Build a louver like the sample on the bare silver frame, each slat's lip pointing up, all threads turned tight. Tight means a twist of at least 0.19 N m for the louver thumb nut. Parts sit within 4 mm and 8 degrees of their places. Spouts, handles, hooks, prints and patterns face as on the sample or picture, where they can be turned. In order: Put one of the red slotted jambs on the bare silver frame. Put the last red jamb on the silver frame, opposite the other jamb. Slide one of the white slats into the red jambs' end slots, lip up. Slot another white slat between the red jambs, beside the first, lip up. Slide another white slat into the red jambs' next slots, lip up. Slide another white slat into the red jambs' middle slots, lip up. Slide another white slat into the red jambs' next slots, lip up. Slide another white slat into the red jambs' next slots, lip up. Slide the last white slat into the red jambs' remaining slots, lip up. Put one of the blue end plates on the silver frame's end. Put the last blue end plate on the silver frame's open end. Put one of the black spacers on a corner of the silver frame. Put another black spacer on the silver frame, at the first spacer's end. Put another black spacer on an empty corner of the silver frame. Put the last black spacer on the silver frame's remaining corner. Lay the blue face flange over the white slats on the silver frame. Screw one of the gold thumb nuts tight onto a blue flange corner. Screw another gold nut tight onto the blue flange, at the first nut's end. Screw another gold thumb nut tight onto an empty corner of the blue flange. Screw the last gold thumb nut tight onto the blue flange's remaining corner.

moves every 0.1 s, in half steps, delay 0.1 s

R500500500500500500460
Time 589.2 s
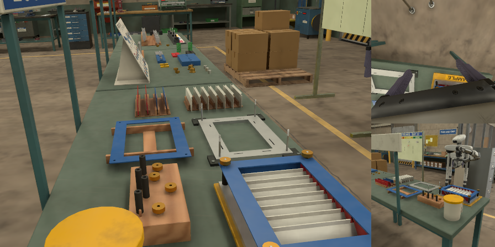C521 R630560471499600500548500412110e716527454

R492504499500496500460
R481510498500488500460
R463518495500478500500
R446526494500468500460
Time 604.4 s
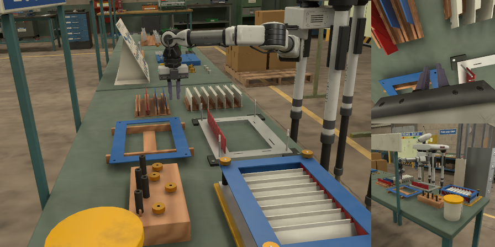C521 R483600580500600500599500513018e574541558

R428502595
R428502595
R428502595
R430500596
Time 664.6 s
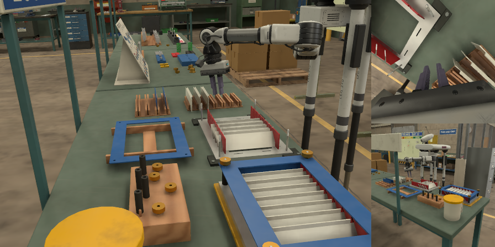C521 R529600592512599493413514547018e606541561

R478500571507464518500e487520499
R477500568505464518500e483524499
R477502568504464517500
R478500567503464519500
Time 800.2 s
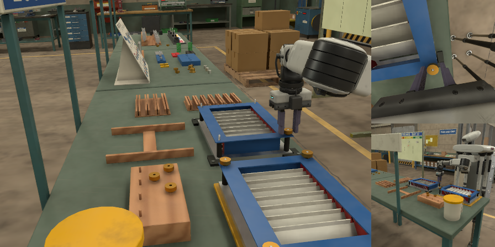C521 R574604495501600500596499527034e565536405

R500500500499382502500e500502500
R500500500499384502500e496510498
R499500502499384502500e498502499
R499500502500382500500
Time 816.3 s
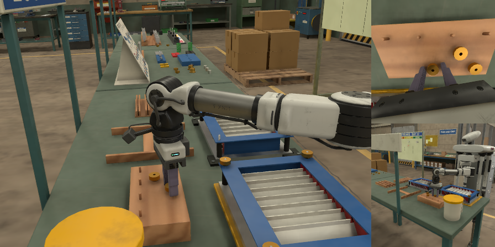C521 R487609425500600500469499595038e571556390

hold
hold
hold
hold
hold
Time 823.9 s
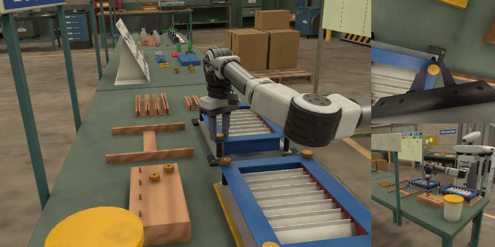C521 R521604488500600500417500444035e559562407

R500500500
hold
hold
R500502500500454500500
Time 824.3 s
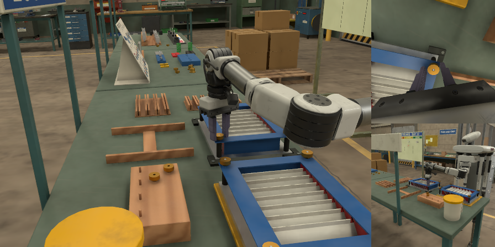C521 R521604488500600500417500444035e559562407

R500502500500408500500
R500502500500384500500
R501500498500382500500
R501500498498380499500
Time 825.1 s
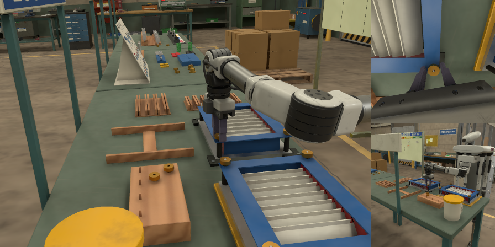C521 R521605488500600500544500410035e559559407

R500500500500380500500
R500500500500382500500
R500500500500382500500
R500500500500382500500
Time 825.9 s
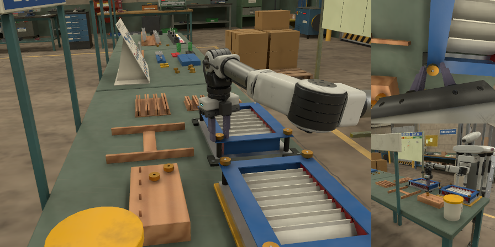C521 R521605488501600500585499552035e560554406

R500500500498380499500e502484501
R500500500498380499500
R500500500500382500500
R500500500499382502500
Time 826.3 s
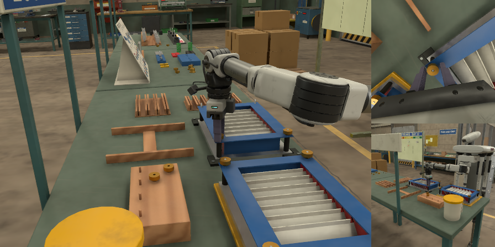C521 R521605488501600500519499598035e561551406

R500500500499382502500e504482500
R500500500498380499500
R500500500500380500500
R500500500500380500500
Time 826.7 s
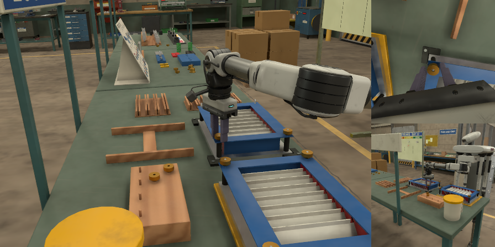C521 R521605488500600500440500580035e562547406

R501500498500382500465
R498500499500382500500e506478502
R498500499498388499500
R500500500498426499500
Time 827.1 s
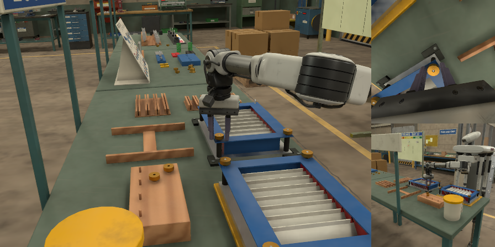C521 R521605488500600501401500511035e563541407

R500498500500478500500
R502500501500542500500
R500500500500588500500
R500502500500612500500
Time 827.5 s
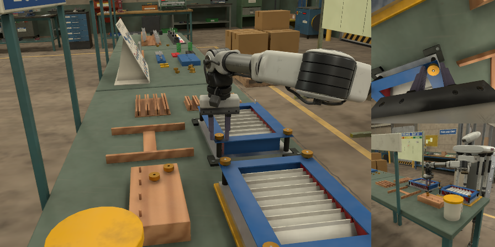C521 R521605488500600500400500508027e563540407

R500500500502618501500e494532493
R500500500503618499500
R500500500501618498500
R500500500500618500500
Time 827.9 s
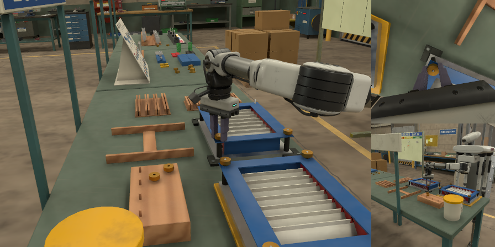C521 R521605488500600501438499578025e562546406

R500500500500618500500
R502500501500618500500
R502500501501618498500
R502500501501618498500
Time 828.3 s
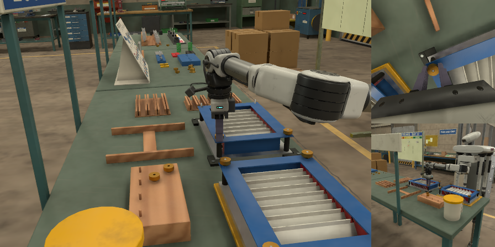C521 R521605488500600500515500599025e561549406

R500500500503618499500
R500500500503618499500
R500500500503618499500
R500500500503618499500e495524502
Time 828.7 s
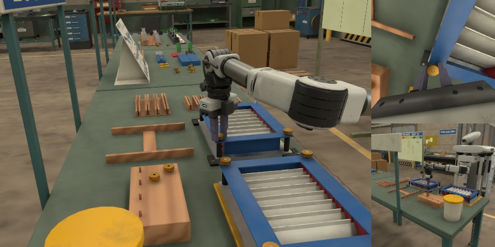C521 R521605488501600500583500556025e560553406

R500500500503618499500
R500500500501618498500
R500500500501620498500
R500500500501620498500
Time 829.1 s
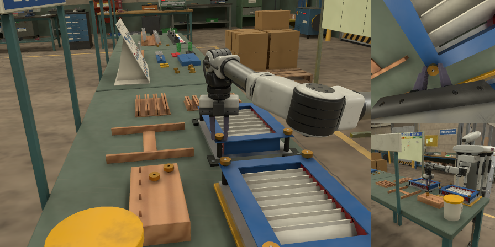C521 R521605488500600499597500477025e560556406

R500500500501618498500
R500500500501618498500
R499500502501618498500
R499500502501618498500
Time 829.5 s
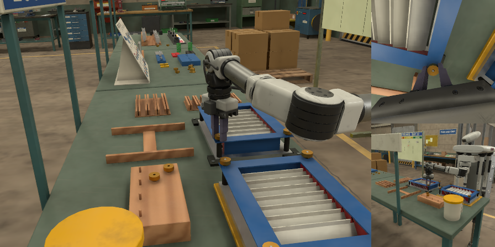C521 R521605488500600500549500413025e559558406

R499500502500618500500
R500500500500618500500e499512502
R500500500500618500500
R499500502500618500500
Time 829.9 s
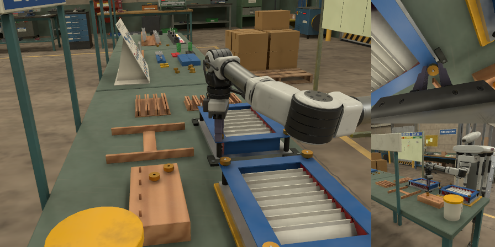C521 R521605488500600500470500405025e559560407

R499500502500612500510
R499500502500578500500
R500500500500538500500
hold
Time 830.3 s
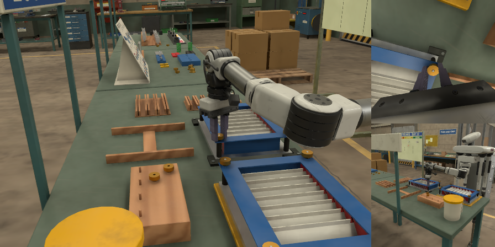C521 R521605488500600500418499443025e559562407

R500500500500502500500
hold
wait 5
R500496500
hold
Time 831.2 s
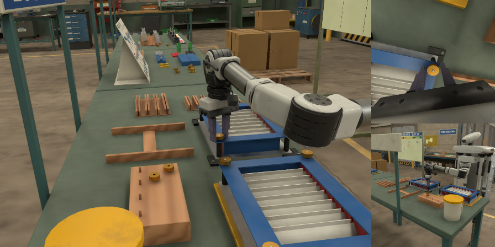C521 R521605488500600500417499444035e559562407

hold
hold
R500500500500454500500
R500500500500408500500
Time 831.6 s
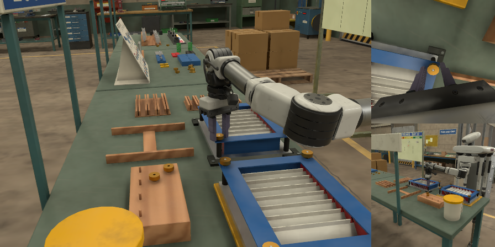C521 R521604488500600500418500443035e559562407

R500500500500384500500
R500500500500384500500
R500500500500382500500
R500500500500382500500
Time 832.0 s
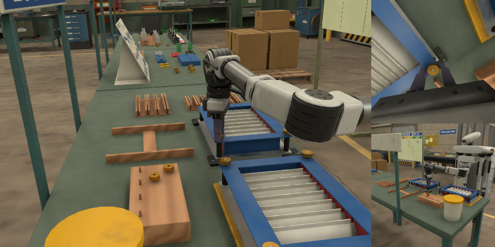C521 R521604488500600500483500402035e559559407

R500500500500382500500
R501500498500382500500e499496502
R500500500500382500500
R502500501500382500500
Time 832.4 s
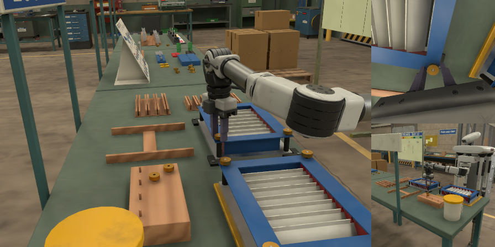C521 R521604488500600500561500421035e560557407

R500502500498382499500
R500500500500382500500
R500500500500384500500
R500500500500384500500
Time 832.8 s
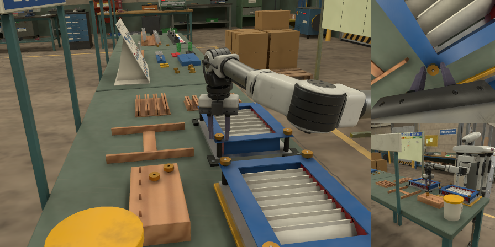C521 R521605488501600500600499490035e560555407

R500500500500382500500
R500500500498382499500
R500500500498382499500
R500500500499382502500
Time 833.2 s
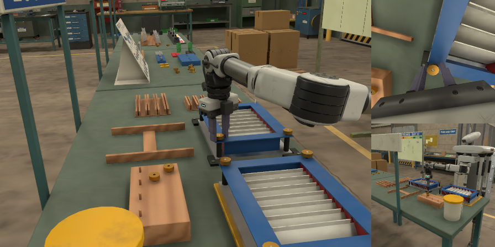C521 R521605488501600500575499566035e561551406

R500500500499382502500
R500500500500382500500
R500500500500382500500
R501500498498382499500e506480502
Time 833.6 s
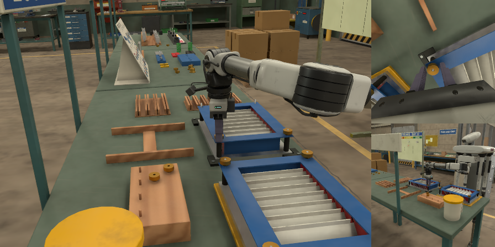C521 R521605488500600501502499600035e562546407

R501500498498382499500
R500500500500382500500
R500500500499382502500
R500500500500382500465
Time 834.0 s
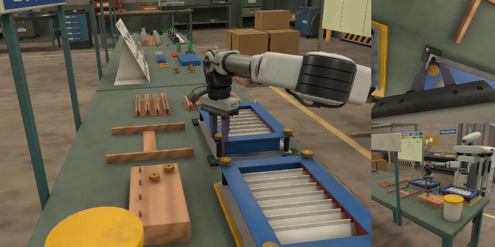C521 R521605488500600501428500570035e563541407

R500500500498382499500
R498500499498390499500
R500498500500428500500
R500500500500478500500
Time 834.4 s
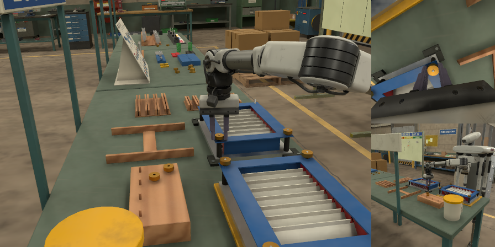C521 R521605488500600500400500499025e565535409

R500500500500540500500e496518494
R500500500500588500500
R500500500502612501500
R500498500502618501500
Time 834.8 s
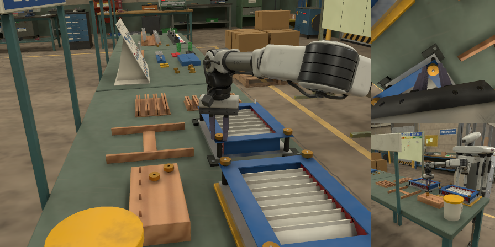C521 R521605488500600500405500533025e564537408

R500498500502618501500
R502498501503616499500
R502498501503616499500
R502498501503618499500
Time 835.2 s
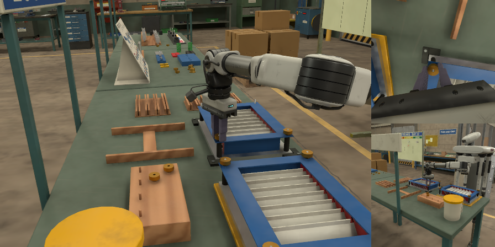C521 R521605488500600500459500591025e563542407

R502498501503618499500
R502498501501616498500
R500498500501616498500
R500498500501618498500
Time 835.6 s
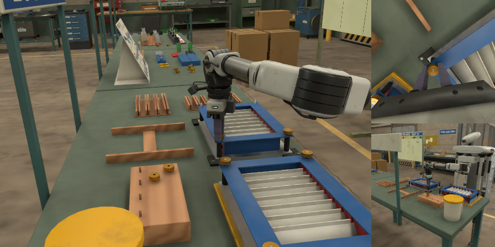C521 R521605488500600500538500592025e562547407

R500498500501618498500
R500498500501616498500
R500498500501616498500
R500498500501616498500
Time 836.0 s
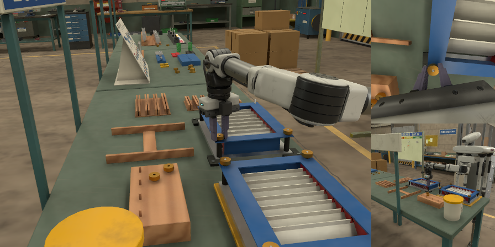C521 R521605488500600500594500535025e561551407

R500498500501618498500
R500498500501618498500e496524500
R500498500501618498500
R500498500501616498500
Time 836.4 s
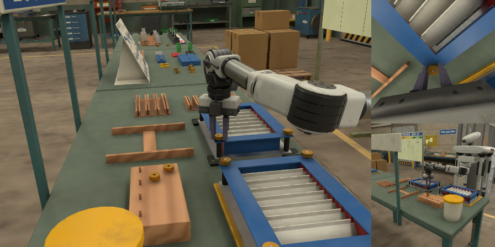C521 R521605488499600500590500456025e560555406

R501498498499616497500
R500498500499616497500
R500498500499618497500
R500498500499618497500
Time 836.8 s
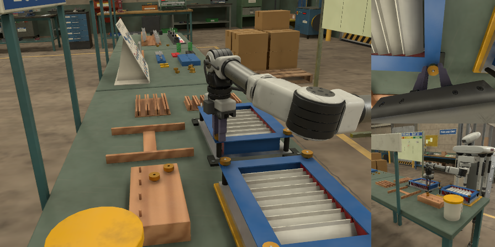C521 R521605488499600500529500404025e560558406

R500498500499618497500
R500498500499616497500
R500498500498616499500
R499498502500610500510
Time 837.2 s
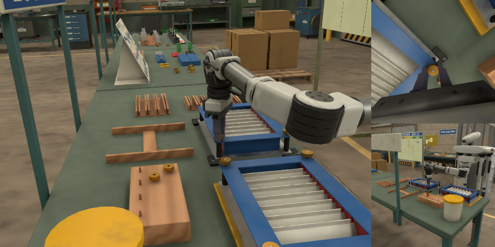C521 R521605488500600500450500413025e559560406

R499498502500576500500
R499498502500538500500
R499498502500512500500
hold
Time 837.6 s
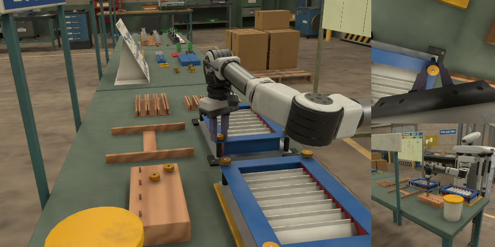C521 R521605488500600501417500444035e559561406

hold
hold
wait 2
R501500498498462499500e500502500
R501500498498422499500
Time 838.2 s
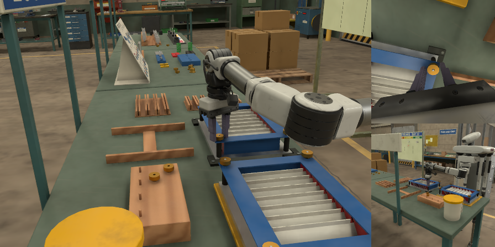C521 R521605488500600500418500443035e559561407

R500500500500402500500
R500500500500400500500
R502500501500400500500
R502500501500400500500
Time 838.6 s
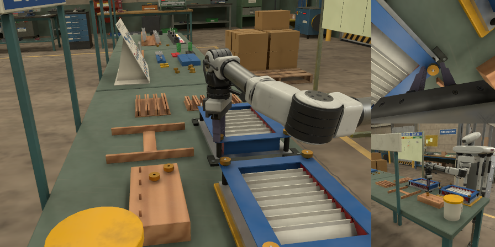C521 R521605488500600500471500404035e559560407

R500500500500400500500e499496502
R500500500498400499500
R500500500498400499500
R500500500499400502500
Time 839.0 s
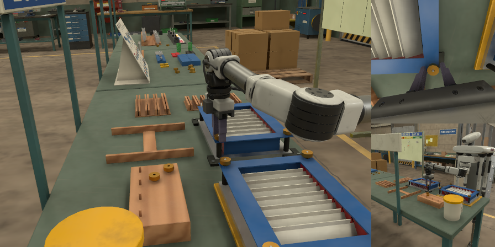C521 R521605488501600499540499408035e559559407

R500500500499400502500
R500500500500406500465
R500500500500436500500
R500500500500470500500
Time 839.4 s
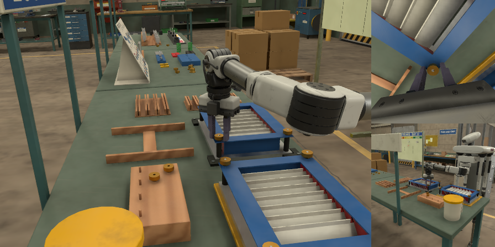C521 R521605488501600500588499452035e560556407

hold
hold
hold
hold
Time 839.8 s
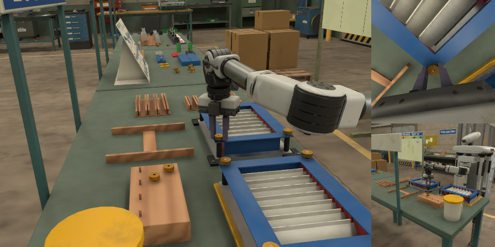C521 R521605488500600500591499458026e560555407

hold
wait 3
R500500500500530500500
R500500500500558500500
R500500500500574500500
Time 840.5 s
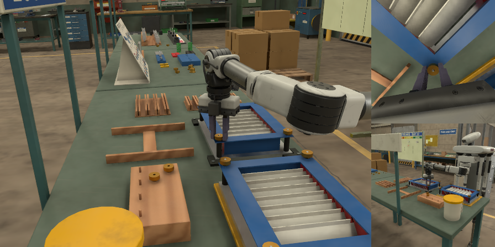C521 R521605488500600500588499452026e560556407

R500500500500574500500
R500500500500574500500
R500500500501574498500
R500500500501576498500
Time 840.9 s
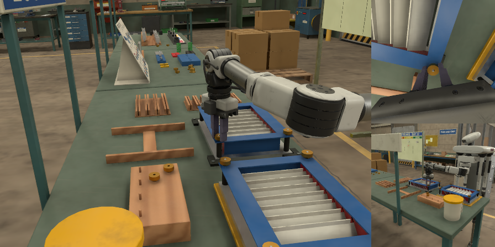C521 R521605488500600499553499415026e560557407

R500500500501576498500
R500500500500574500500
R499500502500574500500e497518503
R499500502500576500500
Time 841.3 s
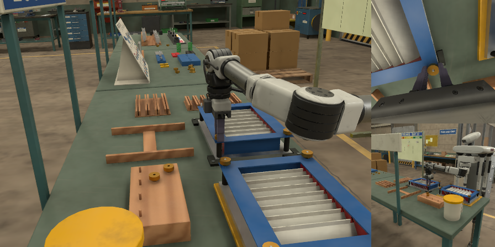C521 R521605488500600499503499400026e559558407

R499500502501576498500
R500500500501576498500
R500500500500488500500
hold
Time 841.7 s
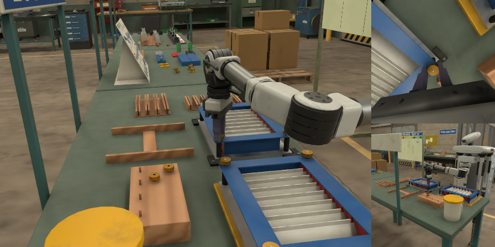C521 R521605488500600499454499411026e559561407

hold
hold
hold
R500500500500516500500
R500500500500530500500
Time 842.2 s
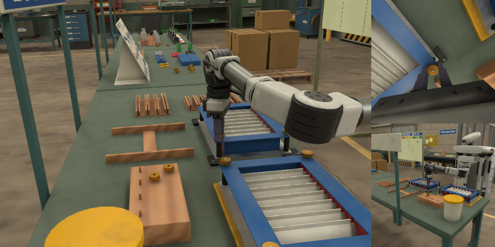C521 R521605488500600499469499405025e559560407

R500500500500528500500
hold
hold
R500500500500506500512
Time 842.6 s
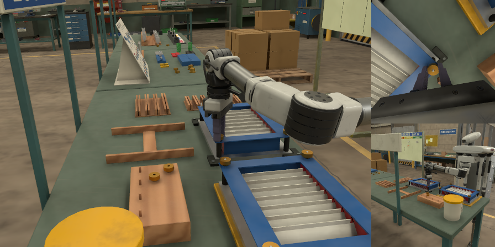C521 R521605488500600499458499409025e559561407

hold
hold
hold
R500496500
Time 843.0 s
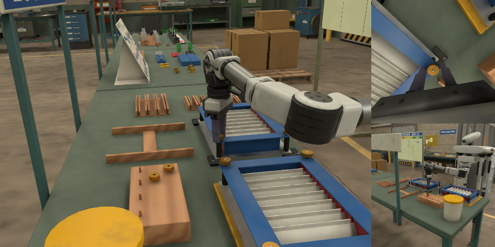C521 R521605488500600499457499410037e559561407

R500480500500500500500
R497464497500498500500e504468500
R481460479500484500500
R464468458500472500503
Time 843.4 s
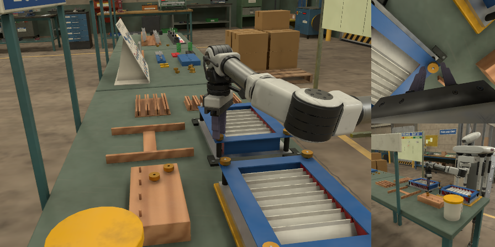C521 R521601488500600499456499410037e559558407

R452484444500462500500
R449496443500460500500
R447502442500460500500
R447502442500460500500
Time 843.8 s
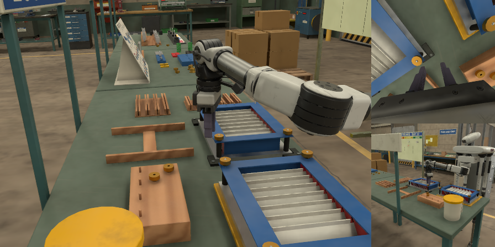C521 R512597478500600499479499402038e562555404

R447502440500460500500
R447500440500460500500
R449500443499460502500
R449500443499460502500
